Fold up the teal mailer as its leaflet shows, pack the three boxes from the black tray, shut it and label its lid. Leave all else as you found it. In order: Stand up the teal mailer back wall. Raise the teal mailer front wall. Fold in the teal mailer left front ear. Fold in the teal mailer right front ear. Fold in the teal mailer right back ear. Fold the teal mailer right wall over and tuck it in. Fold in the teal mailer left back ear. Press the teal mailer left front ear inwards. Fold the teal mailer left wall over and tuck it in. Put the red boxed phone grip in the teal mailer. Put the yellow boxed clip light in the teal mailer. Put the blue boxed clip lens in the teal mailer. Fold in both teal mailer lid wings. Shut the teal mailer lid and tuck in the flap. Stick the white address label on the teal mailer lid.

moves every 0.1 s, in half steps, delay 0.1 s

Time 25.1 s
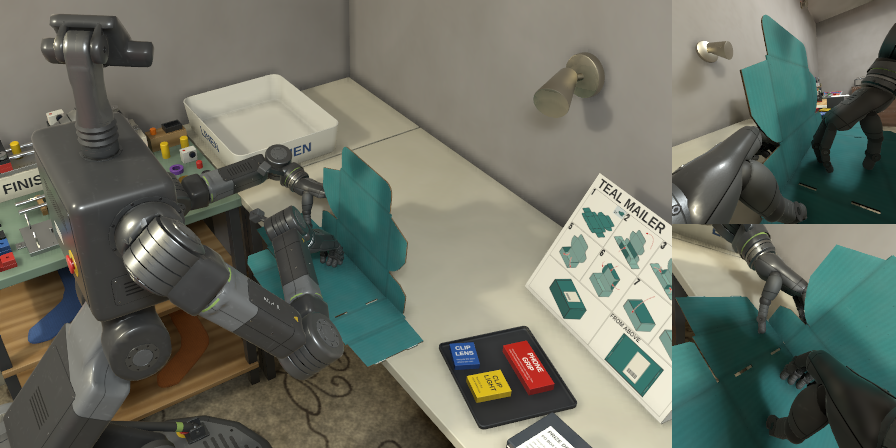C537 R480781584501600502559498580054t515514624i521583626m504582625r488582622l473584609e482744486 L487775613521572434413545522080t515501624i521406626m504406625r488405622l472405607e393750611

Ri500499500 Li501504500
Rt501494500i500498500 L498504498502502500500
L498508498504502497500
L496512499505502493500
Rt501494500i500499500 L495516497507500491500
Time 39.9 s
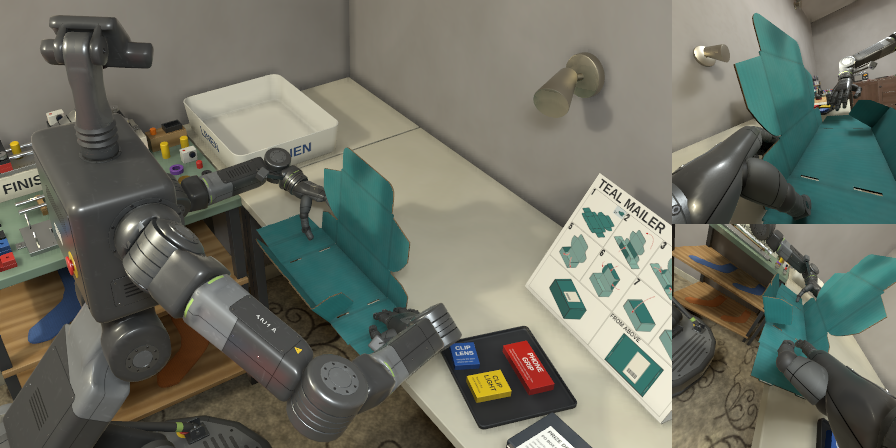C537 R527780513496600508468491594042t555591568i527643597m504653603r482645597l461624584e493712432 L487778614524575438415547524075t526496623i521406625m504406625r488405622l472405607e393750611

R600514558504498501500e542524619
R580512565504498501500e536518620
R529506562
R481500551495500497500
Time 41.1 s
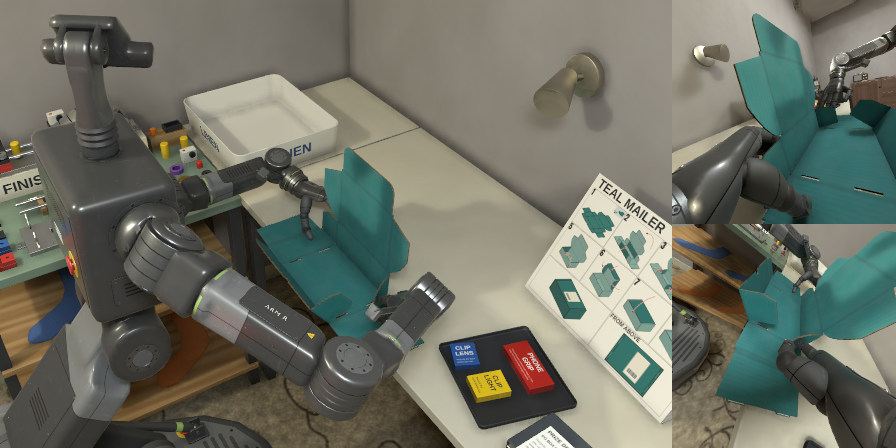C537 R524778525501600497473503596042t554591568i526643598m504653603r482645597l461624584e497710438 L487778614523574437415547525075t526496623i521406625m504406625r488405622l472405607e393750611

R435480554475528498500i504501499
R446482556475532498500i501501498m501506491
R454484559478536499500i498503496m501507490
R460486556480538499500m502507490
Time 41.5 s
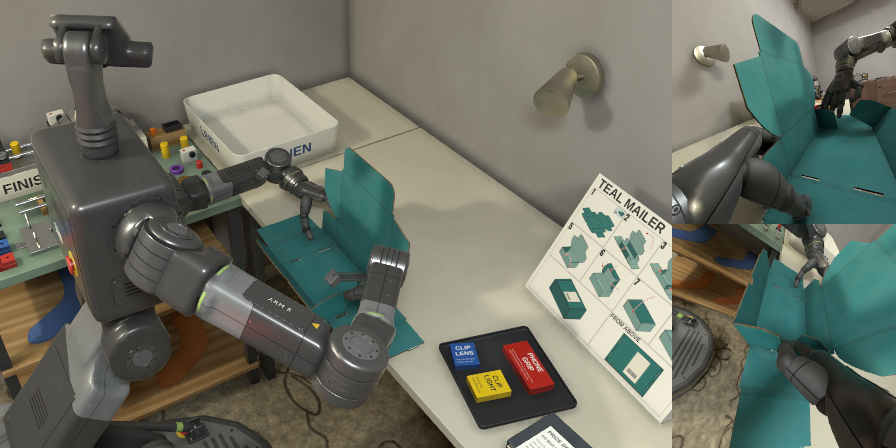C537 R510774533502598481490519598041t555591568i530642599m504653603r482645597l461624584e500709444 L487778614523574437415547525075t526496623i521406625m504406625r488405622l472405607e393750611

R466488556484540500500i498503496m502507490
R471490549486538502500m501507489
R483494533492526501500m500506489r500501500
R496498513498508500500m498505490
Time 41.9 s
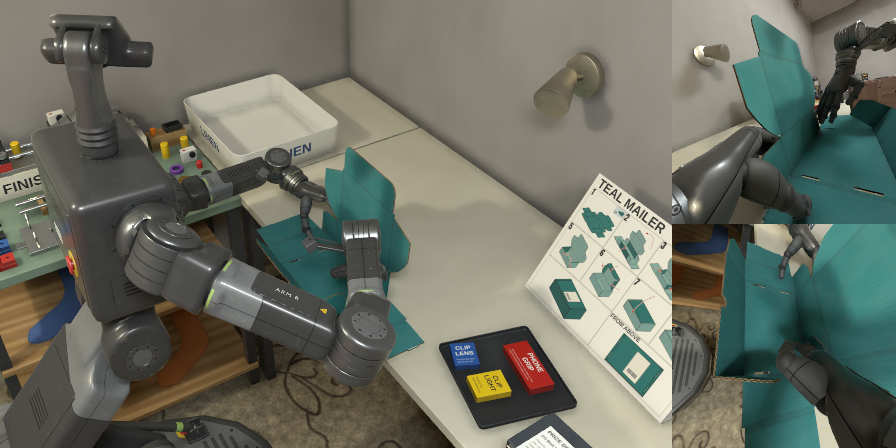C537 R503772542495595469514531594045t554591568i527642599m506659594r483644598l461624584e504712457 L487778614523574437415547525075t526496623i521406625m504406625r488405622l472405607e393750611

R510502486504488499500m498499500
R523506464510472499500m499496506r499502498 Li501502500
R531504449512470500500m499495507
R533502438514474500500m500497504r498501498
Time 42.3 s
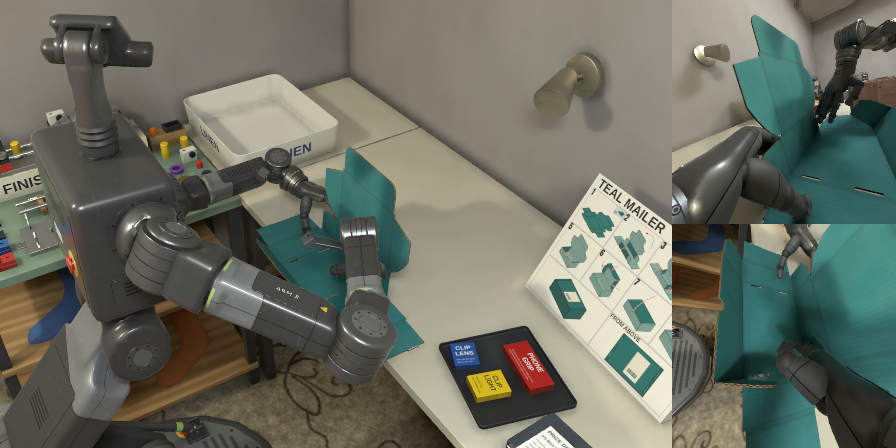C537 R503772541497596471511530595044t554591568i527642599m504658596r483645598l461624584e503712455 L487778614523574437415547524075t526496623i521406625m504406625r488405622l472405607e393750611

R532492429514486500500r497504494e477470414
R528484417516498500500r499502496e470460403
R523468408520510499500r501502497 Li501501501
R518460404524516498500r501501499
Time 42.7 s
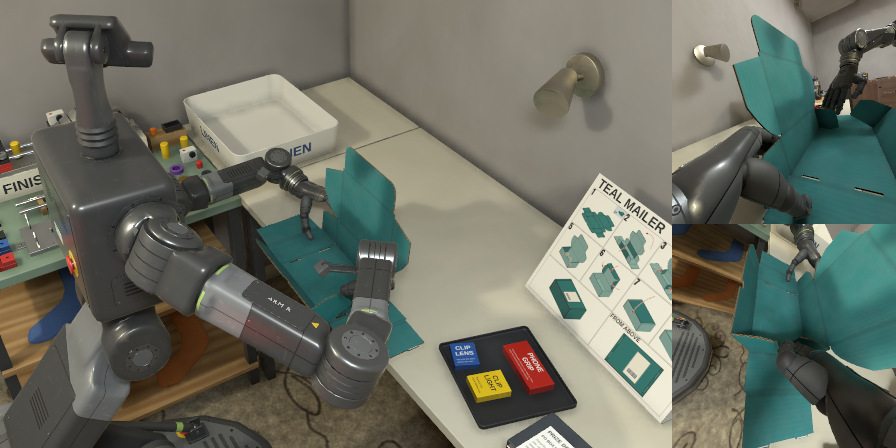C537 R509771528500598480500520598042t554591568i527642599m504653603r481646596l461624584e499706439 L487778614523574437415547524075t526496623i521406625m504406625r488405622l472405607e393750611

R510468434518512499500
Rr500501498
R502498500r500499501
hold
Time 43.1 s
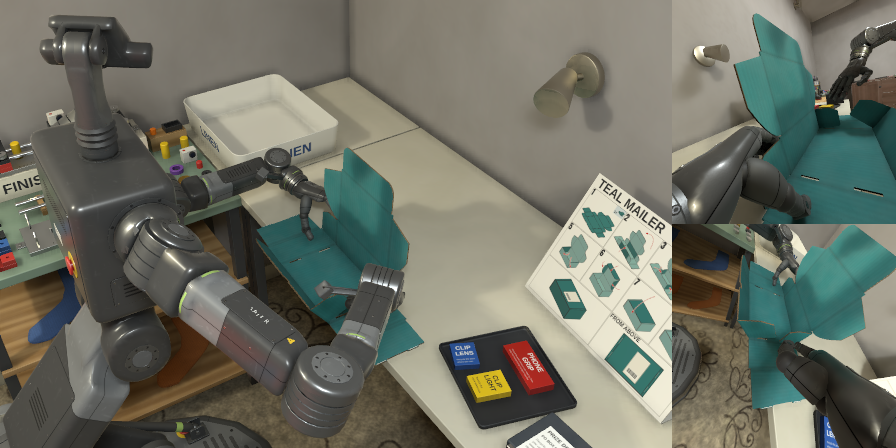C537 R512765515500600492507508599042t554591568i527642599m504653603r482646596l461624584e491699422 L487778614524574437415547524075t525496623i521406626m504406625r488405622l472405607e393750611

L495538491
hold
Re494518501
Re490532499 Li500502500
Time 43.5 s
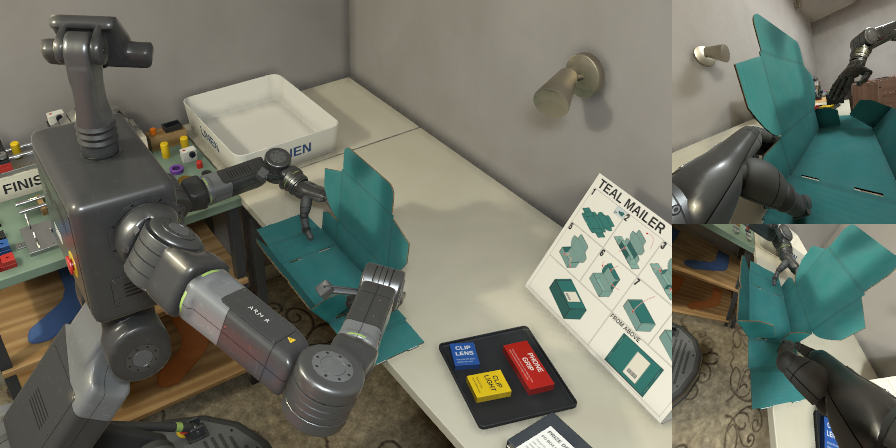C537 R512765515500600492507508599042t555591568i527642599m504653603r482645597l461624584e491699423 L487778614523574437415547524075t526496623i521405626m504406625r488405622l472405607e393750611

Re486540500
R501502504e486538500
Re486538502
Re484542502
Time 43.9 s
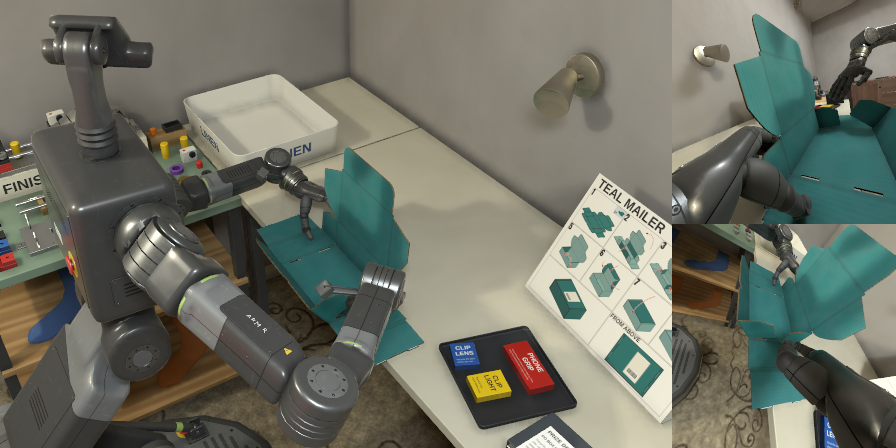C537 R512765515499600492507508599042t554591568i527642599m504653603r482645597l461624584e488705422 L487778614523574437415547525075t526496623i521406625m504406625r488405622l472405607e393750611

Rm500501498e482546505
Re481548507
Re479552509
Rm500503496e476556514
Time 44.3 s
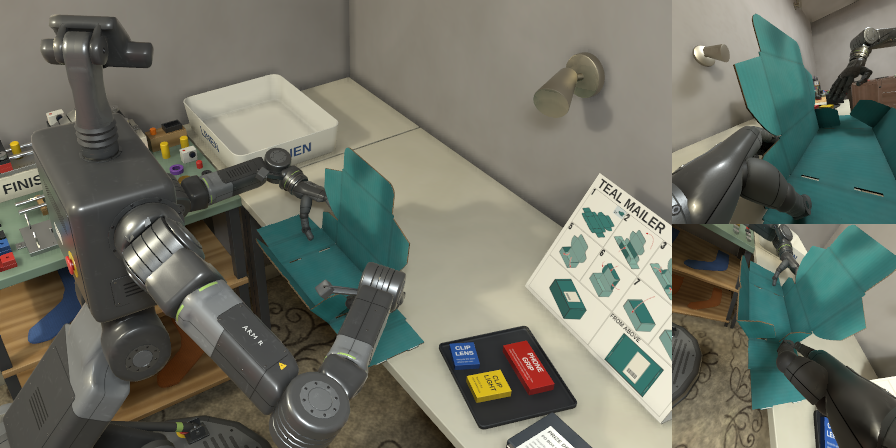C537 R512765515499600492507508599041t555591568i527642599m504652604r482645597l461624584e485714423 L487778614523574437415547525075t526496623i521406625m504406625r488405622l472405607e393750611

Re474560518
R500500498t507496504i498489510m500486511r502480516l503491509e470556517
R479502467500500502500t516479519i495456525m500443522r505453524l510472522e460518476 Li501501500
R456502436503500504500t512456538i495460523m500447520r505460520l510473520e449464429
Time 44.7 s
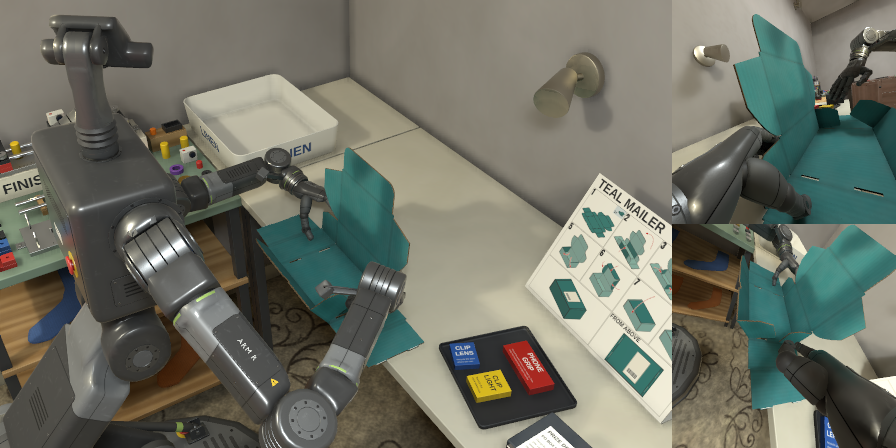C537 R512765515499600492507508599040t556590568i526640602m504650606r482641601l462622586e480725426 L487778614523574437415547524075t526495623i521406625m504406625r488405622l472405607e393750611

R449506431510508511500t486436548i497470513r503474507l507482512e446436411
R457508452517518518500t445430539i499487503m500489499r501489501l502495503e449442427
R470512474522526523500t448448520l501499501e452464448
R478512485522530523500t466472504r500496501
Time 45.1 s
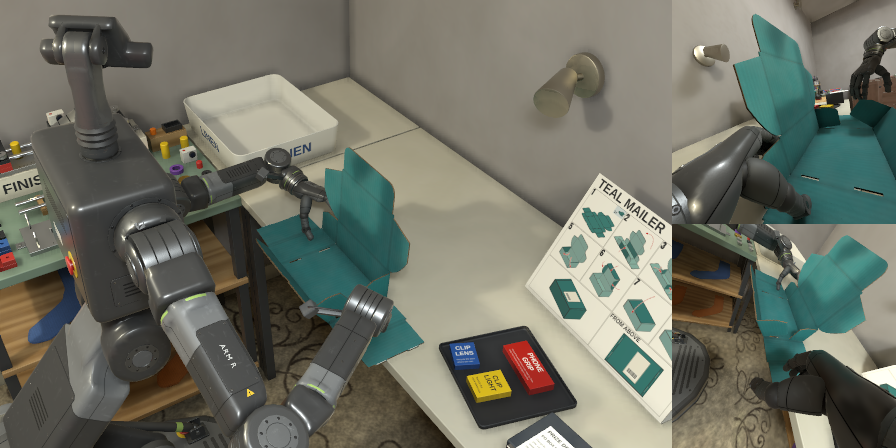C537 R503766504493600499512502599055t550527620i521598625m504597626r487599621l472597606e470717412 L487778614523574437415547525075t526495623i521406625m504406625r488405622l472405607e393750611

R480514491521530521500t489490499
R481514495521530521500t500497499
R483514496521528521500t497499499l501499501
R486514498522530523500t499500499l501498501
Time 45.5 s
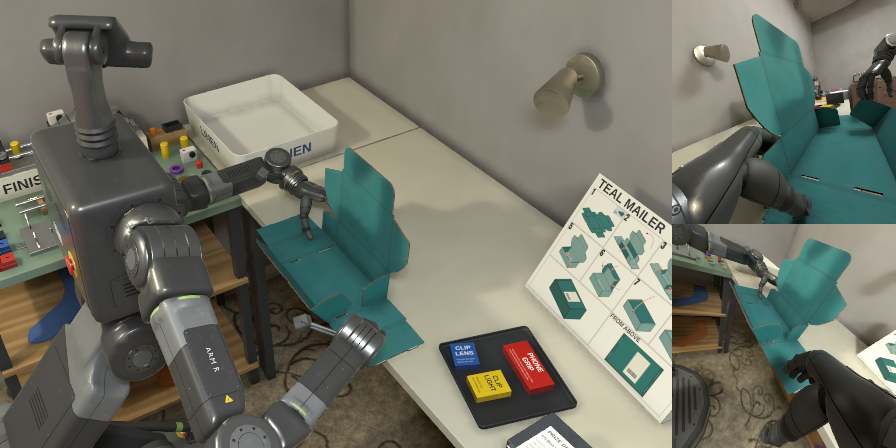C537 R498768501480597516532491594080t516500625i521594625m504595625r487595622l472595606e461715406 L487778614523574437415547524075t526495623i521406625m504406625r488405622l472405607e393750611

R488516498522530523500t498500500l500499500
R488516500521530521500l500501500
R488518502519530521500
R488520504519530521500l500500501
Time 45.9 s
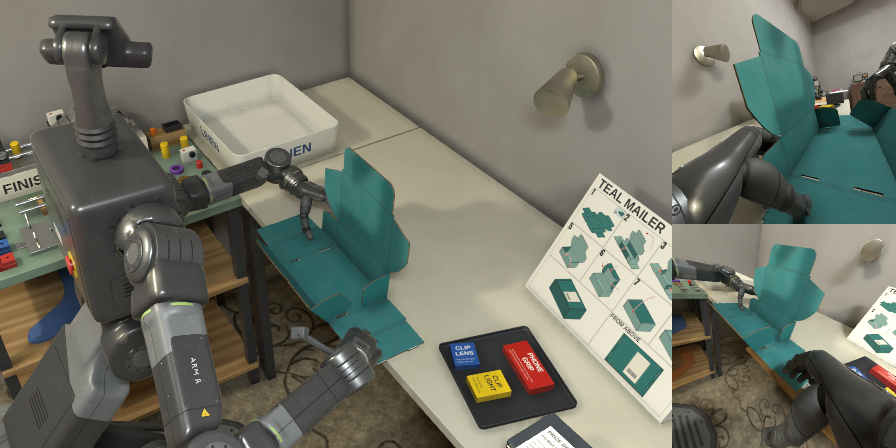C537 R495771501472589535552484584080t515499624i521594625m504595625r487595622l472594607e450720405 L487778614523574437415547524075t526495623i521406625m504406625r488405622l472405607e393750611

R492522503521530521500l500501500
R492522503521530521500l500501500
R495522505521530521500l500501500
R495526507519530521500
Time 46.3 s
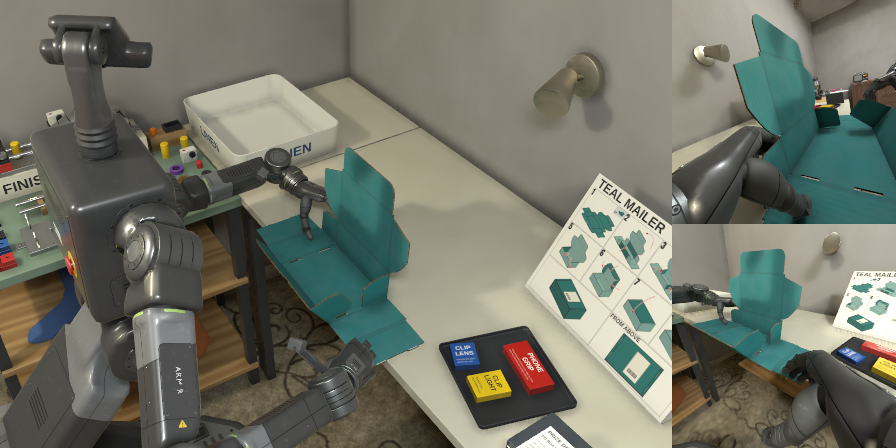C537 R493775502469579553570481569080t515499624i521594625m504595625r487595622l472596607e438727406 L487778614523574437415547524075t526495623i521406625m504406625r488405622l472405607e393750611

R499528510519530521500
R500530512519530521500 Li501501501
R502530512521530521500
R504530512521532521500
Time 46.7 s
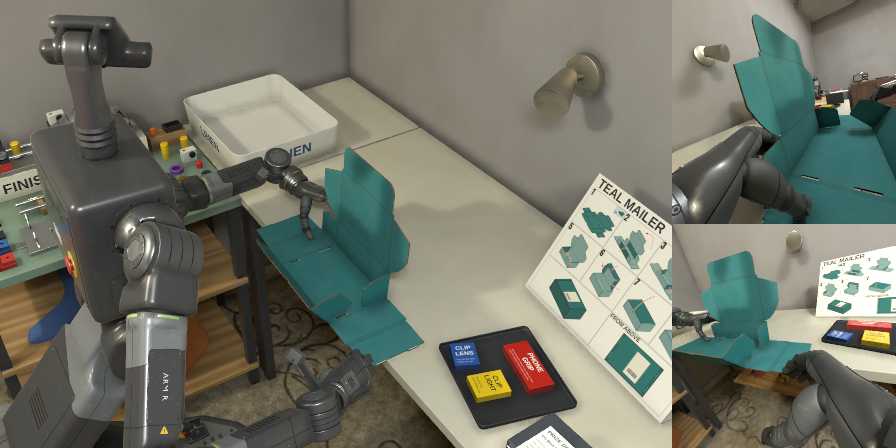C537 R492779503470567567583484553080t515499624i521594625m504595625r487595622l472595607e428733411 L487778614523574437415547524075t526495623i521406625m504406625r488405622l472405607e393750611

R504530514519532521500 Li501502500
R504532516519530521500
R509534517519530519500 Li501503500
R513532520519532517500
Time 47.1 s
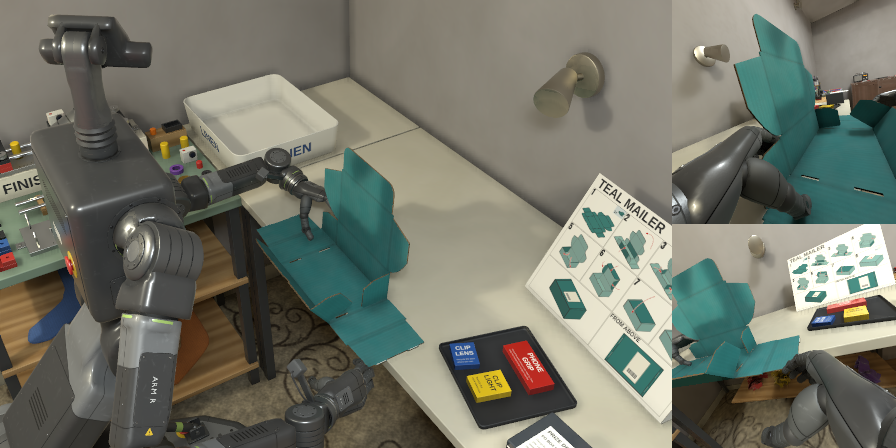C537 R492785506478551583595492530080t515499624i521594625m504595625r487595622l472595607e419741418 L487778614524574437415547524075t526495623i521405625m504406625r488405622l472405607e393750611

R526524526514526510500
R537514531508520503500
R532506524 Li500502500
R516502514
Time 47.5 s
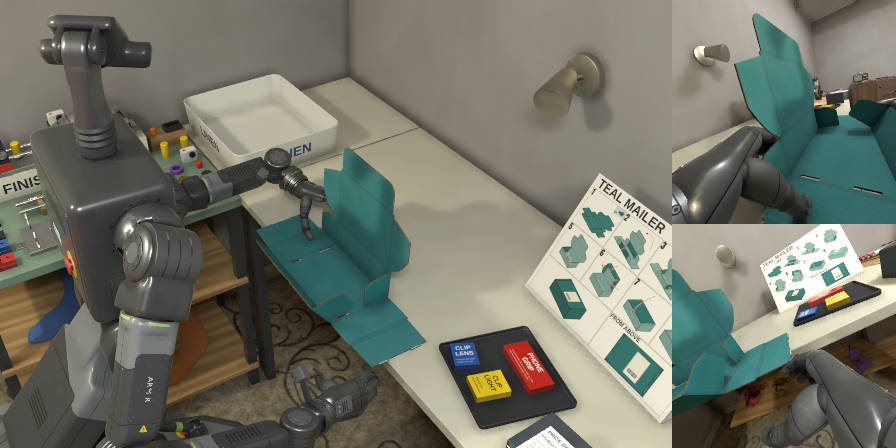C537 R497789511490541591599497512079t515499624i521593625m504595625r487595622l472595607e415747427 L487778614524574437415547524074t526495623i521406625m504406625r488405622l472405607e393750611

R507498505500500500500i500501500
R502498502 L495536491
Ri500501500 Li501501501
Ri500501500
